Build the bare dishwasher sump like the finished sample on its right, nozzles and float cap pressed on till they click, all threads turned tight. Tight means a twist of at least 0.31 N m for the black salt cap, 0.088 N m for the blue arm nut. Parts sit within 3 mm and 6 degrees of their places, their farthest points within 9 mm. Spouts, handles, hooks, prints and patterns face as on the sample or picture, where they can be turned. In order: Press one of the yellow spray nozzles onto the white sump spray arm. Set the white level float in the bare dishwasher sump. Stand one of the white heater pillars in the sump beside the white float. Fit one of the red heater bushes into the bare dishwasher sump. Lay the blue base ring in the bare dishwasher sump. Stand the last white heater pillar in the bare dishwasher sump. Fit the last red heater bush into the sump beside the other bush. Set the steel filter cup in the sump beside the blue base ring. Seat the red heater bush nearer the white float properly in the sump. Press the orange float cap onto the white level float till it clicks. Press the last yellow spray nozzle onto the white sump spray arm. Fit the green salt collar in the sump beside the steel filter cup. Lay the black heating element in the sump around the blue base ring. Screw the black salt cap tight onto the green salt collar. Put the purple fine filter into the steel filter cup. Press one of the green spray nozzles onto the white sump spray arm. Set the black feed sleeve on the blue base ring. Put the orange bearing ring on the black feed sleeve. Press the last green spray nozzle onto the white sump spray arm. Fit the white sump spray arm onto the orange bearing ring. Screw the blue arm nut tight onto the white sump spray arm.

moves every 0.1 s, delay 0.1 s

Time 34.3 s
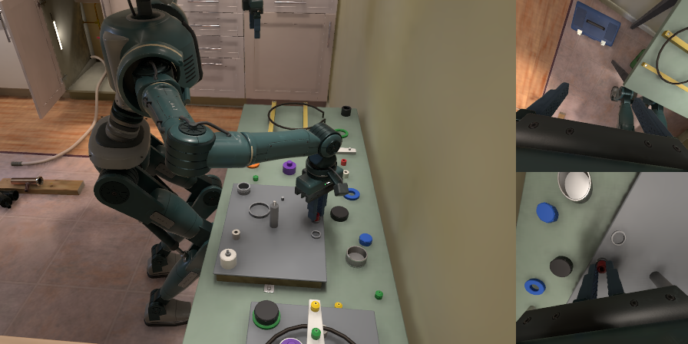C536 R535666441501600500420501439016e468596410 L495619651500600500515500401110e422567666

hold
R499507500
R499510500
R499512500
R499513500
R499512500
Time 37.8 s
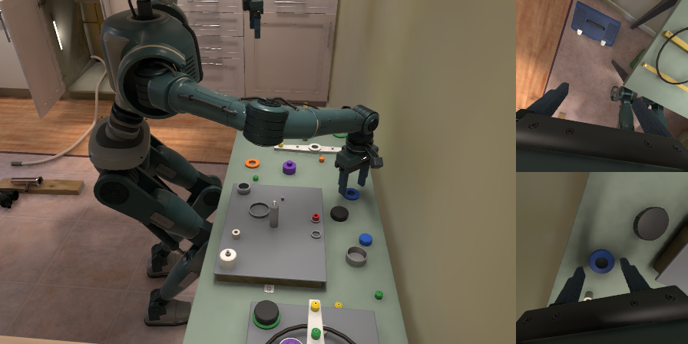C536 R564673477501600500416501445062e503599439 L496619651500600500515500401110e422567666

hold
hold
R501505500
R501511499
R501511499
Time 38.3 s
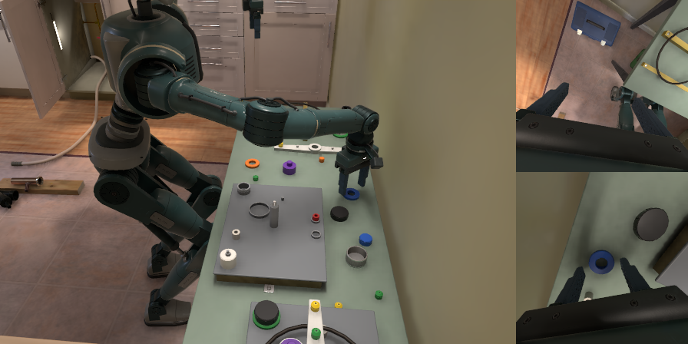C536 R565673477501600501416501445062e503599439 L496619651500600500515500401110e422567666

R500508500
R500505501
R500504500
R500502500
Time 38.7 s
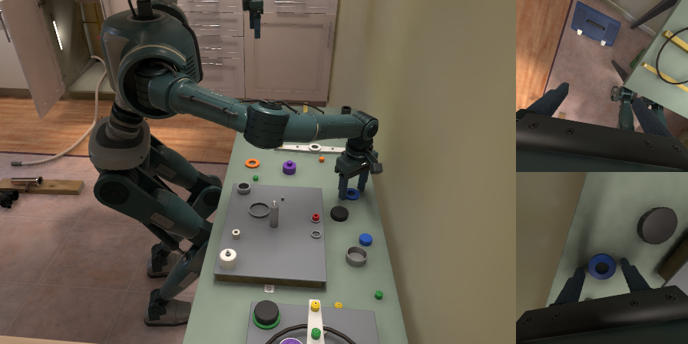C536 R565677477501600500416501446062e503601440 L496620651500600500515500401110e422567666

hold
R500500500500500500478
R500500500
hold
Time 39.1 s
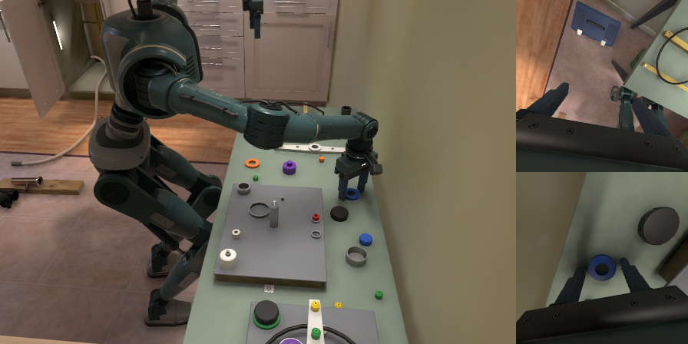C536 R565677477501600500416501445061e503601440 L496620651500600500515500401110e422567666

hold
hold
hold
R500500500500500500492
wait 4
R497493498500501500500
R492484494
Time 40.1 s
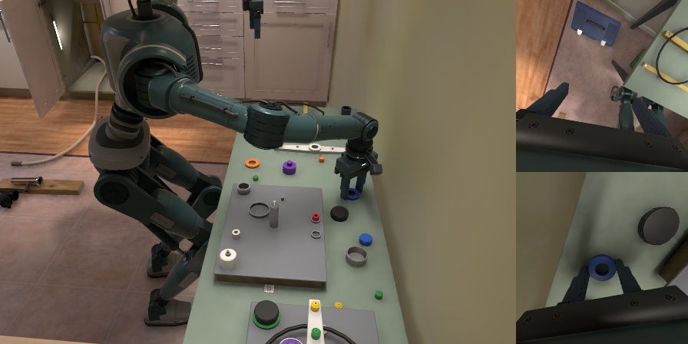C536 R565677477501600500416501445046e503601440 L496620651500600500515500401110e422567666

R482474487500501500500
R472469480
R465467474500502500500
R462469471e465486465
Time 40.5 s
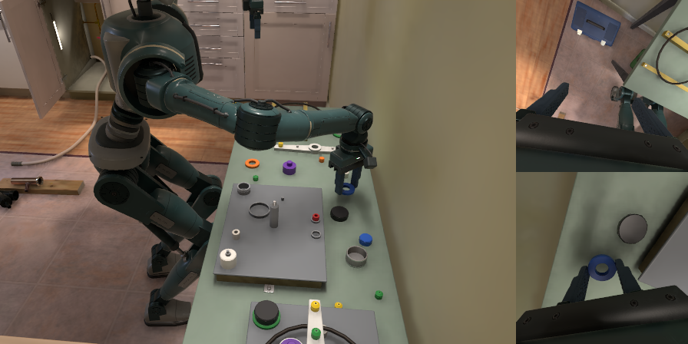C536 R558668472501600500415501447046e497597431 L496620651500600500515500401110e422567666

R460472470500501501500
R459473470500501501500
R458475470500502501500
R457477469
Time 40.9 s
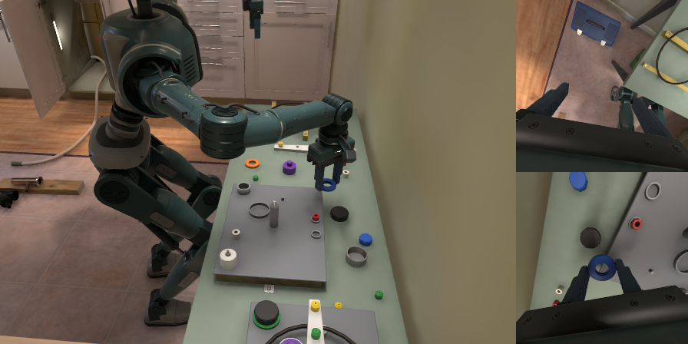C536 R541656460502600500414502448046e480593416 L496620651500600500515500401110e422566666

R456479468500501501500
R456481468500501501500
R456486468
R458490469500501501500
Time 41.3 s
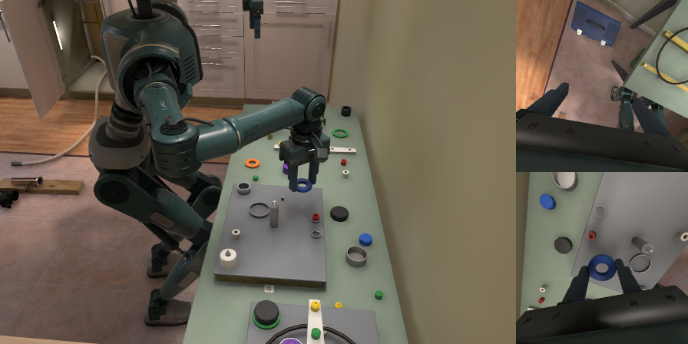C536 R523647448502600501414502450046e460595407 L496620651500600500515500401110e422566666

R467495476500502501500e460515495
R478499484
R489501492
R496501497
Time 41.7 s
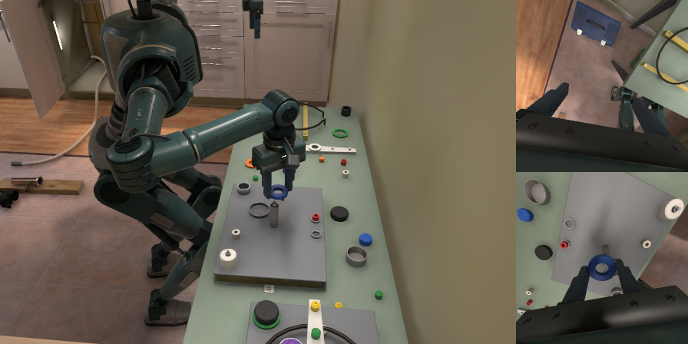C536 R509645438502600501412502452046e443601404 L495620651500600500515500401110e422567666

hold
hold
R500506499
R500511499
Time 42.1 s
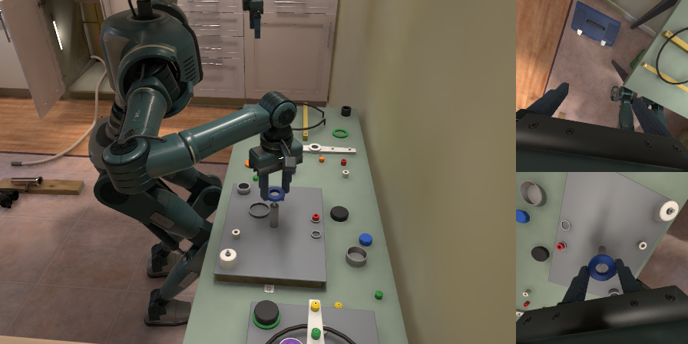C536 R508645437501600501413501452046e442601404 L496619651500600500515500401110e422567666

R500513499
R500511500
R500511500
R500512500
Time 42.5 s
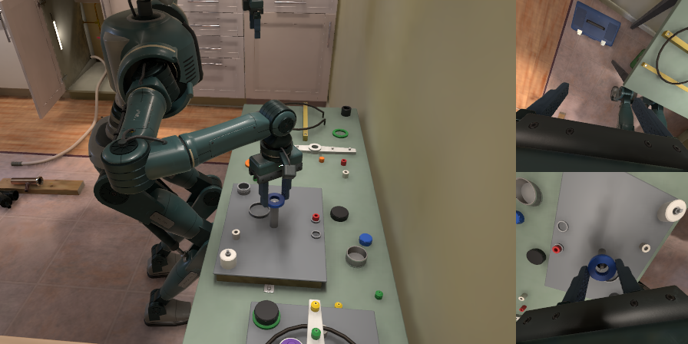C536 R508650437501600501412501452046e441601404 L496620651500600500515500401110e422567666

R500517500
R500521500
R500524500
R500524500
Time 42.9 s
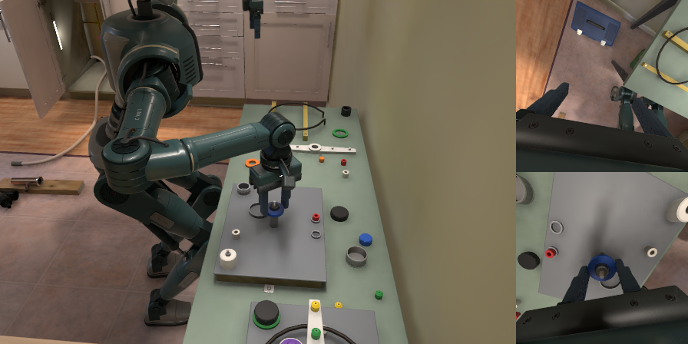C536 R509658437501600501412501452046e441601404 L496620651500600500515500401110e422567666

R499525500
R500523500
R500516500
R500508499
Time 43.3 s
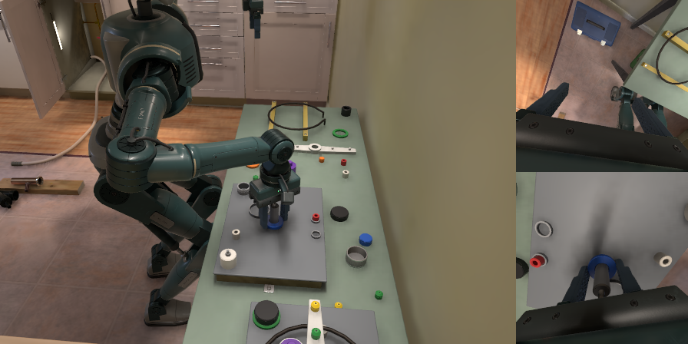C536 R509667437501600501413501452046e442600404 L496620651500600500515500401110e422567666

R500503500
hold
hold
R500500500
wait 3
R500500500500500500510
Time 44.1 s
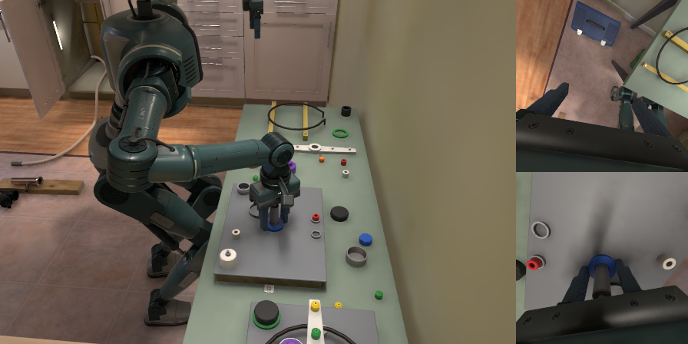C536 R509668437501600501413501452046e442600404 L496620651500600500515500401110e422567666

hold
hold
hold
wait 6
R500492500
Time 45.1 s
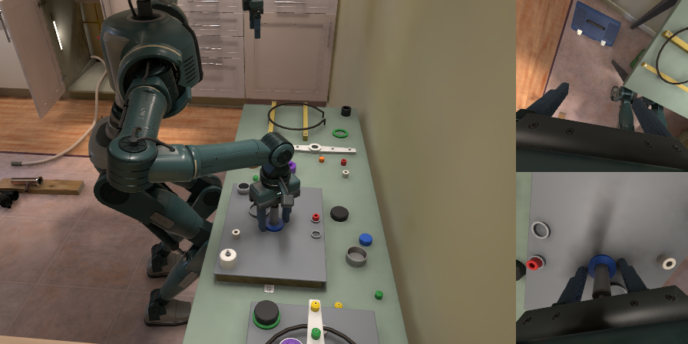C536 R509668437501600501413501452056e442600404 L496620651500600500515500401110e422567666

R500482500
R500465501
R501453502
R506452507
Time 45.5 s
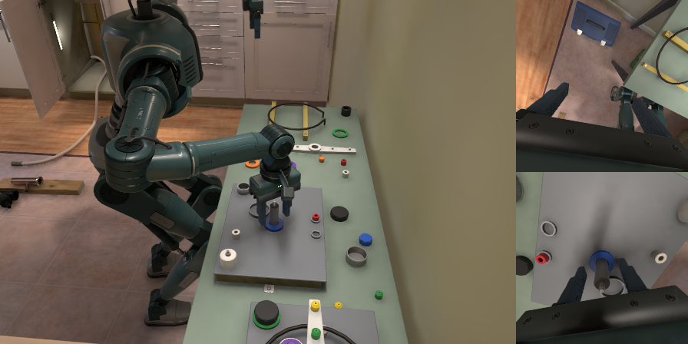C536 R509661437501600501412502452056e441600404 L496620651500600500515500401110e422567666

R513461514500500501477
R523477526
R531493536
R535506540
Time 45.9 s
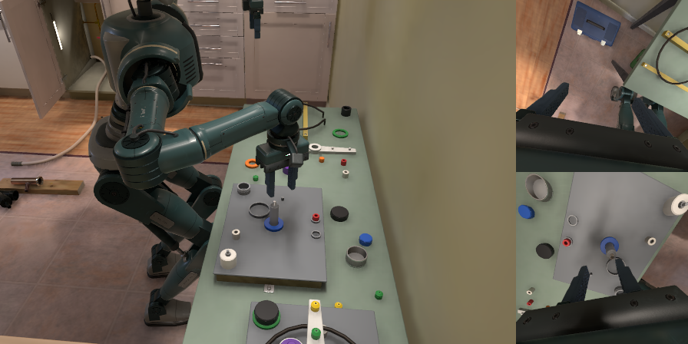C536 R514645443501600501412501452042e449598405 L495619651500600500515500401110e422567666

R536513540
R535517539e549491521
R535519539500500499500e546491523
R535520539
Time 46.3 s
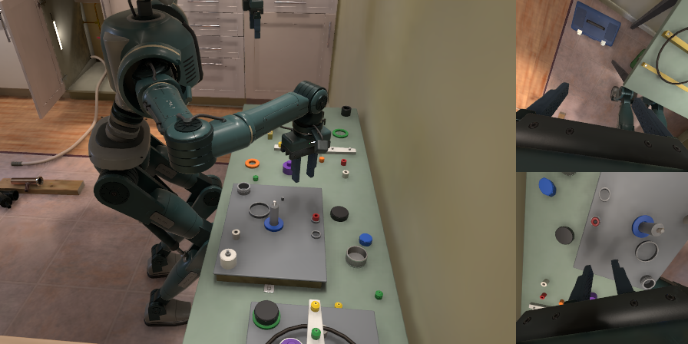C536 R528649459500600500412500452033e471594411 L496620651500600500515500401110e422567666

R534522539
R533523538
R533522538
R534522538
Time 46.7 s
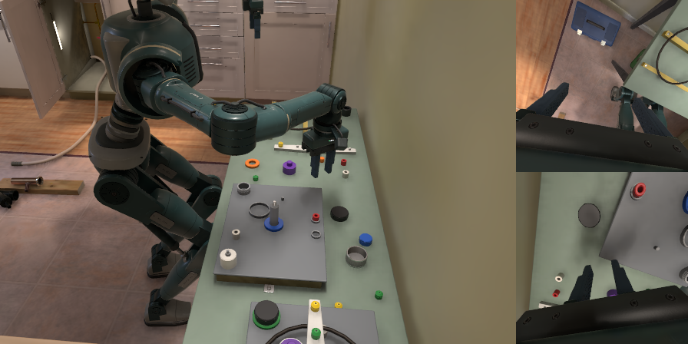C536 R543657475500600500412500452033e490593424 L496619651500600500515500401110e422567666

R534522538
R533521536
R531518534
R524513527
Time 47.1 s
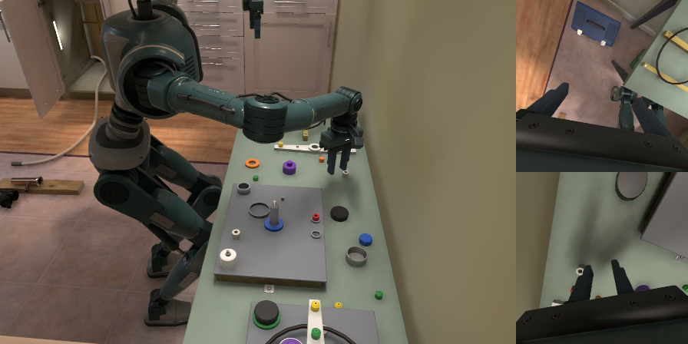C536 R557666491500600500412500452033e504597440 L496619651500600500515500401110e422567666

R516508518
R508503508
hold
hold
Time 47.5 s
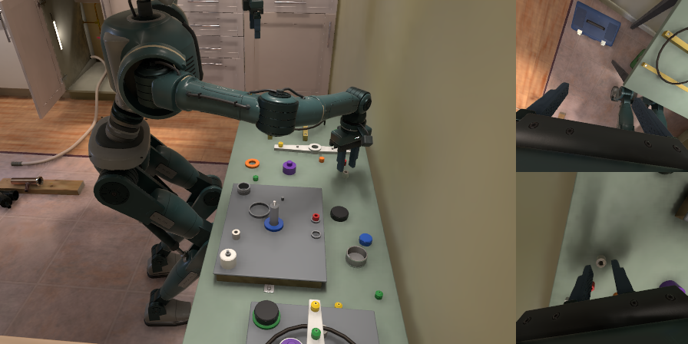C536 R564670499500600500412501452033e509600451 L496620651500600500515500401110e422567666

hold
R500506499
R501511498
R501513498
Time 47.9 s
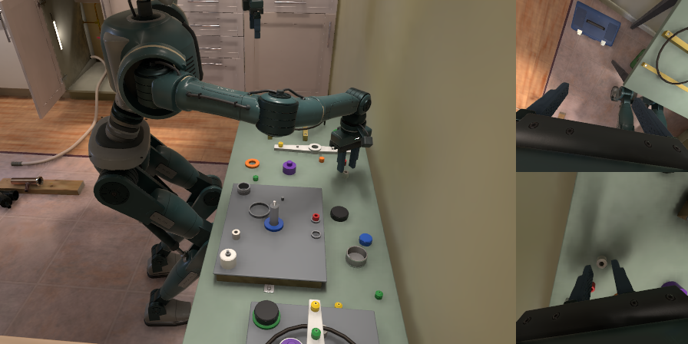C536 R564672499501600500412501452033e509600451 L496620651500600500515500401110e422567666

R500511500
R500508500
R500505500
R500503500
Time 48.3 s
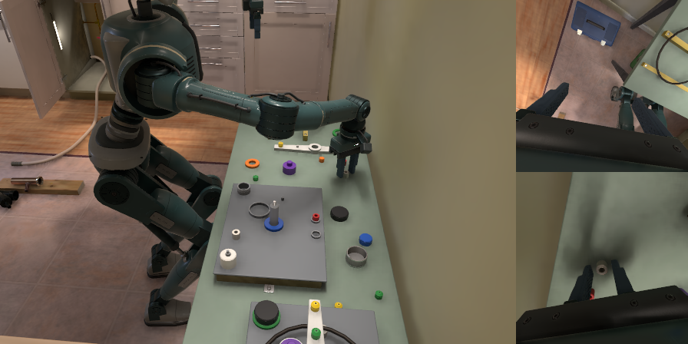C536 R565676499501600500412501452033e509602451 L496620651500600500515500401110e422567666

hold
R500500500
R500499500500500500480
hold
hold
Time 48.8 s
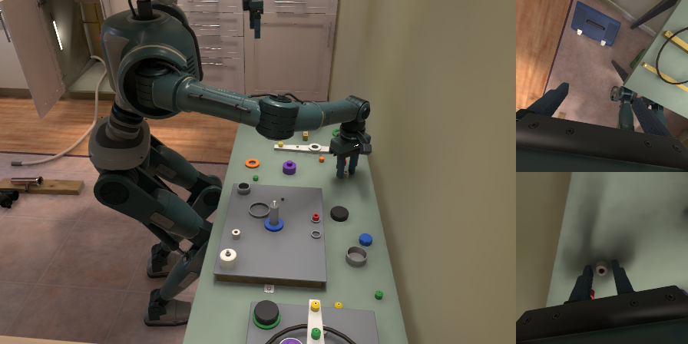C536 R564676499501600500412501452032e509603451 L496620651500600500515500401110e422567666

hold
hold
hold
R500500500500500500494
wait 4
R497493497
R493484494
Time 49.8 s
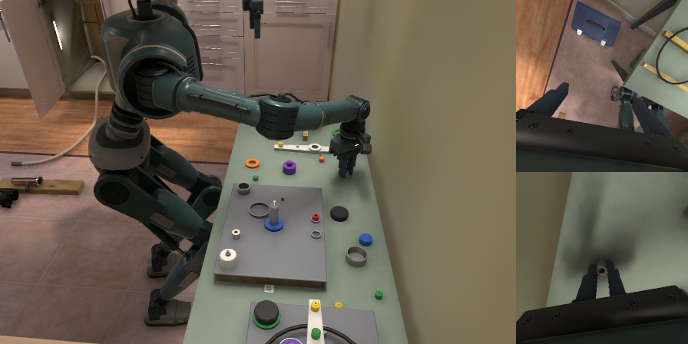C536 R564676499501600500412501452018e509603451 L496620651500600500515500401110e422567666

R482475486e489482475
R471472477
R463476470
R459482467
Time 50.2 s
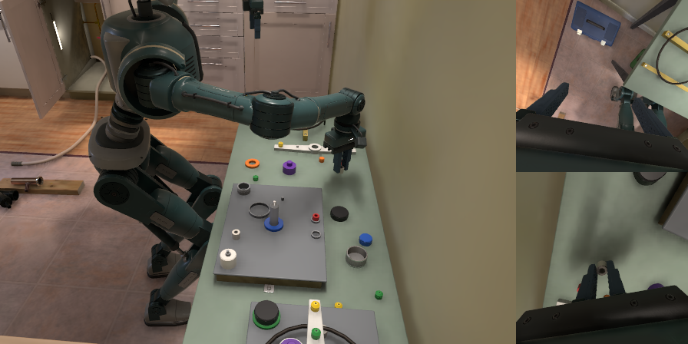C536 R557667493501600501412501452018e505597442 L496620651500600500515500401110e422567666

R456488465
R454491465
R454495464
R454497464
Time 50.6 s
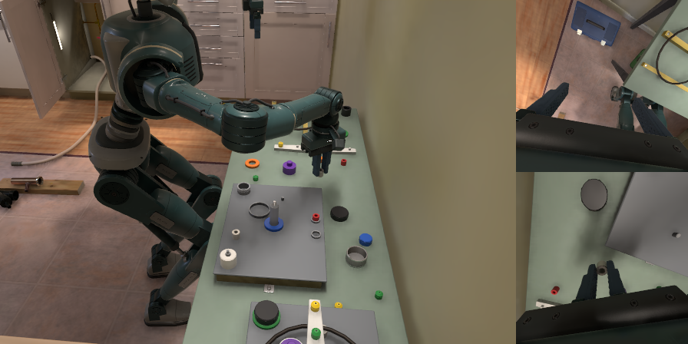C536 R539661480502600501412502452018e490594424 L496620651500600500515500401110e422567666

R455499464
R458499467
R468499475
R479499483
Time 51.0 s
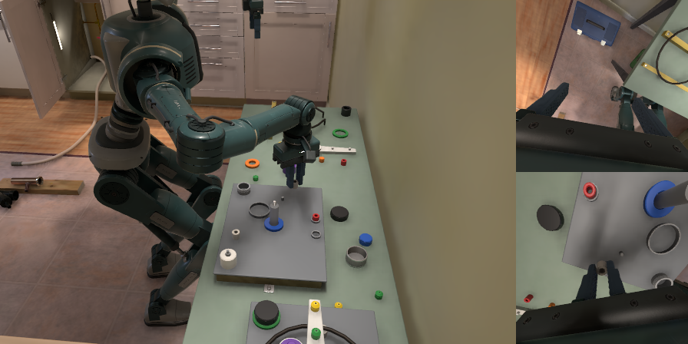C536 R521661465501600501412502452018e470596411 L496619651500600500515500401110e422567666

R490499492
R496500497
hold
hold
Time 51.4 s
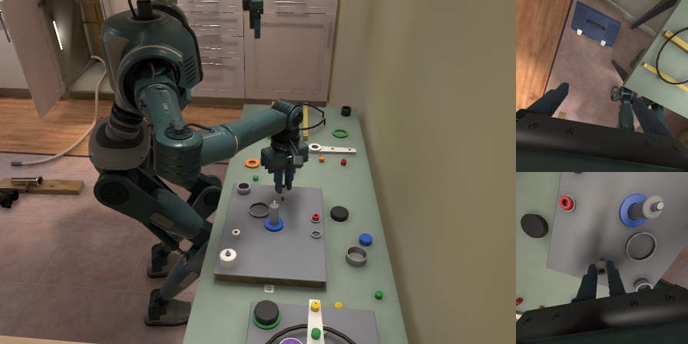C536 R515660461501600500412501452018e463597408 L496620651500600500515500401110e422567666

R500505500
R500510500
R500511500
R500509500
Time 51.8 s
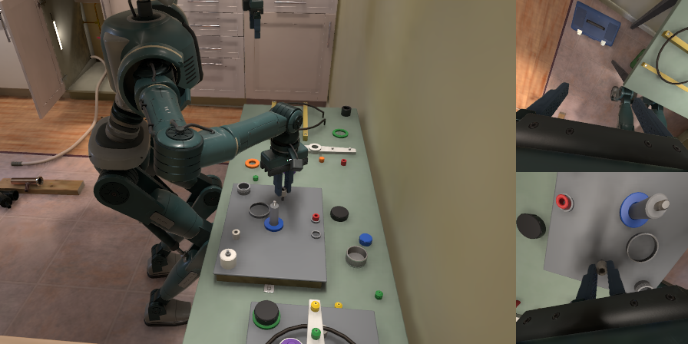C536 R515663461501600500413501452018e463597408 L496620651500600500515500401110e422567666

R500510500
R500511500
R500507500
hold
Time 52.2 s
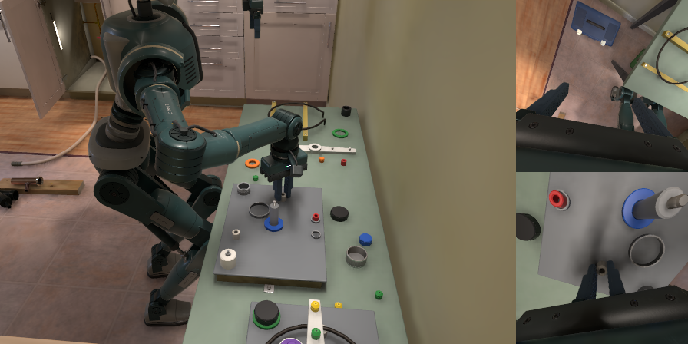C536 R515667461501600501412501452018e464598408 L496620651500600500515500401110e422567666

hold
R500501500500500500510
hold
hold
hold
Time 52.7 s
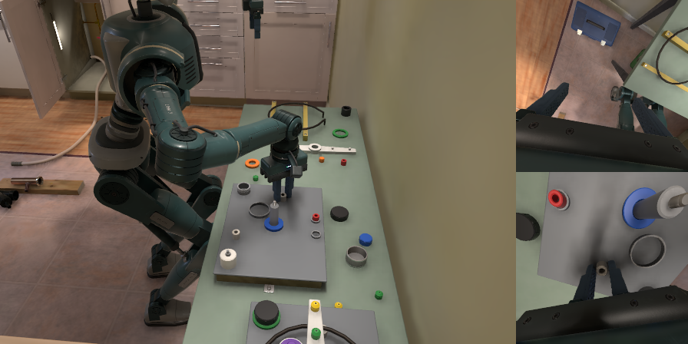C536 R515667461501600500412501452028e464598408 L496620651500600500515500401110e422567666

hold
hold
R500491500
R502483502
R509481509
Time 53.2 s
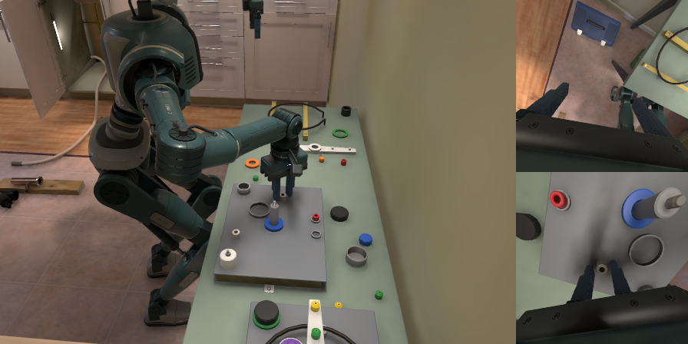C536 R515665461501600501412501452028e463598408 L496620651500600500515500401110e422567666

R517485519500500500503e524492510
R527491529e538490518
R533497536
R536503538
